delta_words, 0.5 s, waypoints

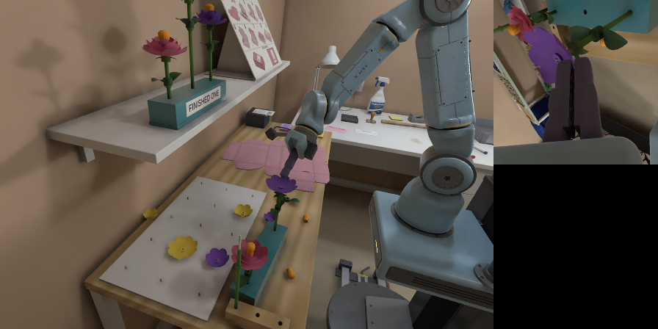R 116 338 559, -44 72 -54, 30 68 67, 1. Base. Camera 535, 3 50 87, 100 -6 0

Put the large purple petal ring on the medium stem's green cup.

R down 16 close 1 B500500500
